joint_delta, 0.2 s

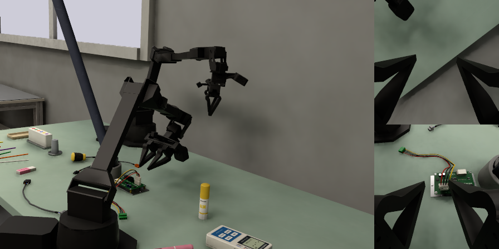R joints 69 42 67 19 116 25, 143 -85 76, -51 -54 -67, -72 70 -1, 38. L joints 51 22 60 1 101 51, 341 115 226, -4 2 -100, 0 100 2, 66. Camera 263 -1282 483, 0 98 -22, 100 1 6

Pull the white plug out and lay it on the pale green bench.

R503504506506486500501
